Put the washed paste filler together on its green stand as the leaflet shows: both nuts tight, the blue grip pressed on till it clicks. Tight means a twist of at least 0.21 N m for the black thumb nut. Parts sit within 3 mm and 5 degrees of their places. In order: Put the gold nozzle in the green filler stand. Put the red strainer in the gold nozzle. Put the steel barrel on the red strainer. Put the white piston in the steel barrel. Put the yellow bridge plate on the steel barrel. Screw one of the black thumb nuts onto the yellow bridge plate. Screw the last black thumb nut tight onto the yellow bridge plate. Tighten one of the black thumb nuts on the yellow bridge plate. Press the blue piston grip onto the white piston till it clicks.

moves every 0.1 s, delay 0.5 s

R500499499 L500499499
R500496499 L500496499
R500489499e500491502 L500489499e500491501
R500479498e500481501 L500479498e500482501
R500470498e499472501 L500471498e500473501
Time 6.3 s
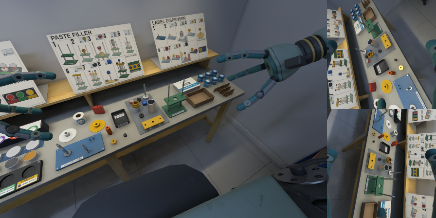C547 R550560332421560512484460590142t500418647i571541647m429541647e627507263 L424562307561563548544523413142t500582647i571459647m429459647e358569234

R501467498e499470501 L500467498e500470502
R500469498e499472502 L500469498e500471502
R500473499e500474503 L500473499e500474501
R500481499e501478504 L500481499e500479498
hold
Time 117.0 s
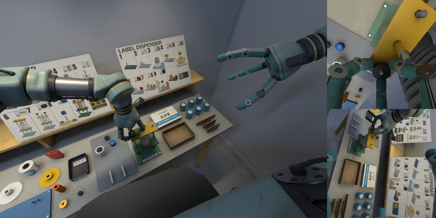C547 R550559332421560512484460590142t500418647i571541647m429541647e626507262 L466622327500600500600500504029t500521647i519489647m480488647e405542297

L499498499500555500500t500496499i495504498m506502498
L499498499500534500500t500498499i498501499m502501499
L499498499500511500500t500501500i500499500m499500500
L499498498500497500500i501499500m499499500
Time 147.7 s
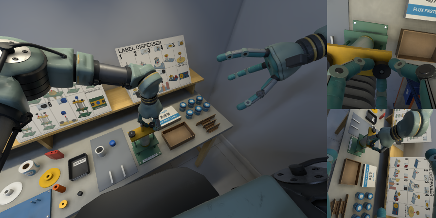C547 R550559331421560512484460590142t500418647i571541647m429541647e626507262 L487621337500600500538500592027t500521647i518489647m481489647e431534304

L499498498500563500500
L499498498500555500500t500493497i492505496m509505496
L499498498500531500500t500497499i497502499m503501499
L499498498500503499500t500501500i501500500m499499500
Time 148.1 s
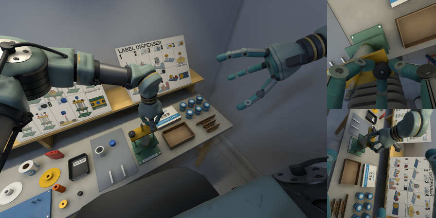C547 R550559331421560512484460590142t500418647i571541647m429541647e626507262 L487621338500600500585500552025t500521646i517490645m482490646e431534304

L499498498500471500500t500502500i501499500m498499500
L499499498500450500500
L500499498500438500500
L500499499500434500500
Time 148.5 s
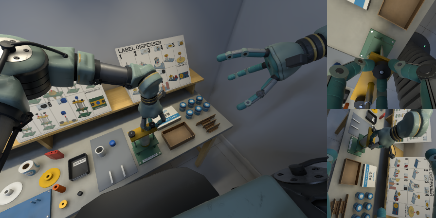C547 R550559331421560512484460590142t500418647i571541647m429541647e625507261 L487621338500600500599500484025t500521646i517489646m482490646e431534304

L499499499500433500500
L499499499500434500500t500497501i498502501m503501501
L499499498501444500500t500496501
L500499498501461500500t500496500m499499500
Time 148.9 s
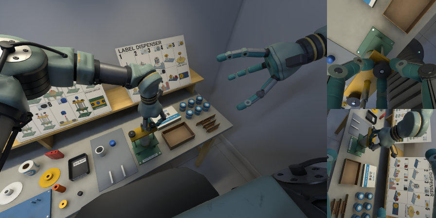C547 R550559331421560512484460590142t500418647i571541647m429541647e626507262 L487621338500600500599500517029t500523646i519489646m480489646e431534304

L500499498500497500500t500497498i496502497m504502497
L499499498500532500500t500494496i490505495m509506495
L499499498500556500500
L499498498500565500500i492505496m508504497
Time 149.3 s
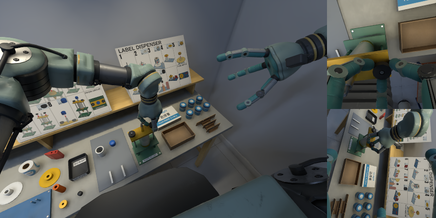C547 R550559331421560512484460590142t500418647i571541647m429541647e626507262 L487621338500600499558500582028t500522647i518489647m480489647e431535304

L500498498500567500500t500493497i492505496m509503497
L500498498500567500500t500492497i491506495m510503496
L500498498500563500500t500491496i489507494m512504495
L499498498500555500500t500493497i491506495m509503496
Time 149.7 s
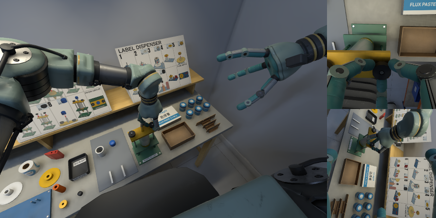C547 R550559331421560512484460590142t500418647i571541647m429541647e626507262 L487622338500600500559500581025t500521646i517490646m482490646e430535304

L499497498500531500500t500498499i497502499m503502499
L499497498500503499500t500501500i501499500m499500500
L499498498501471499500t500502500i501499500m498499500
L499498498501450500500
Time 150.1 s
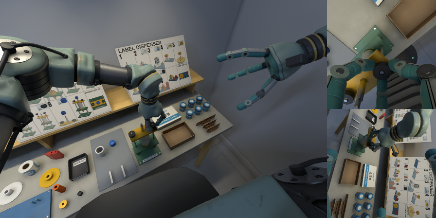C547 R550559331421560512484460590142t500418647i571541647m429541647e626507261 L487622337500600500599500515024t500521646i517490646m482490646e431534304

L499499498500438500500m499500500
L499499498500434500500
L499499499500433500500
L499499499500434500500t500497501i501500501m503501501
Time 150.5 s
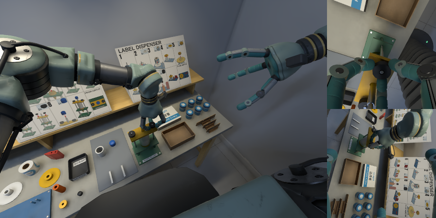C547 R550559331421560512484460590142t500418647i571541647m429541647e626507261 L487621337500600500599500484027t500522646i518489646m481490646e431534304

L500499499500444500500t500501501
L500499498500461500500i501500500m504501500
L499498498500497500500t500497498i495503497m504503497
L499498499500531500500t500492497i490506495m508505495
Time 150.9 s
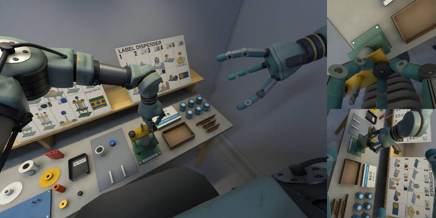C547 R550559331421560512484460590142t500418647i571541647m429541647e626507262 L487621338500600500585500553029t500523646i519489646m480489646e431534304

L499498499500556500500t500493497i491505496m506505496
L500498499500565500500t500493497i492506497m508504496
L500498499501567500500m510504496
L500498498501567500500t500492497i491508496m511505495
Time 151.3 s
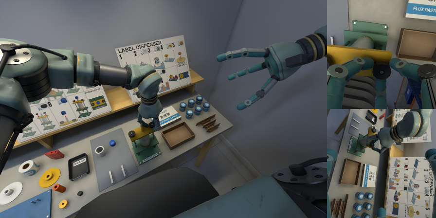C547 R550559332421560512484460590142t500418647i571541647m429541647e626507262 L487621337500600500539500592029t500524647i519489647m482489647e430535304

L500498498500564500500i490509494m513506494
L499498498500556500500t500493497i492507495m510505495
L499498498500531499500t500498499i497502499m503501499
L500498498500502499500t500501500i501499500m499499500
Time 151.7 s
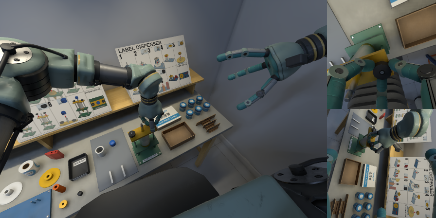C547 R550559332421560512484460590142t500418647i571541647m429541647e626507262 L487622337500600500585500553025t500521646i517489646m482490646e431535304

L500498498500471500500t500501500i501499500m498499500
L499498498500449500500t500501500
L499499498500438500500
L499499498500434500500t500499500
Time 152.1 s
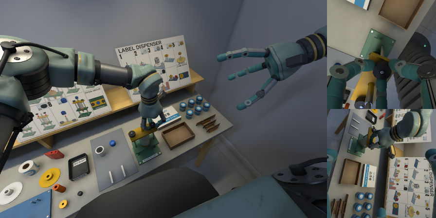C547 R550559331421560512484460590142t500418647i571541647m429541647e626507261 L487622338500600500599500483025t500521646i517489646m483490646e431534304

L499499499500433500500t500499500
L499499499500436500500e503502501
L499499499500455500500
L499498498500476500500
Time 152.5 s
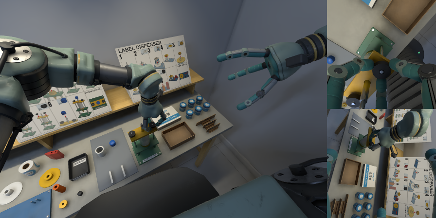C547 R550559331421560512484460590142t500418647i571541647m429541647e626507262 L487621338500600500599500517029t500523646i518488646m481489646e431534304

hold
hold
hold
L500499499500490500500t500497501i498502501m502501501
